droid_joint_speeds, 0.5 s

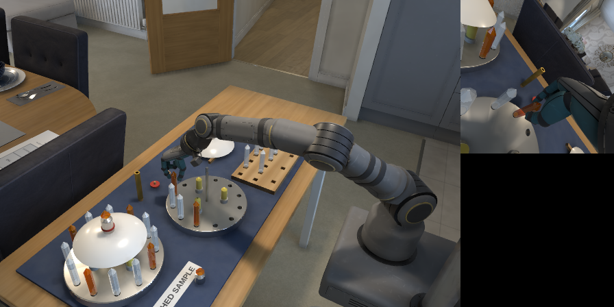R joints -39 51 -49 73 58 40 -33, 649 115 924, 0 -1 -100, 98 19 0, 10, tips 12 23 104, 13 54 106, 6 37 53. Torso joints 509. Base. Camera 143 774 1607, 36 -72 -59, -88 -47 4

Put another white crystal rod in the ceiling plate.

[0.00, -0.01, -0.01, -0.02, -0.02, 0.02, 0.02, 0.81, 0.001, -0.004, 0.000, 0.000, 0.004, 0.000, 0.000, 0.000, 0.017, 0.000, 0.000, 0.000, 0.000]
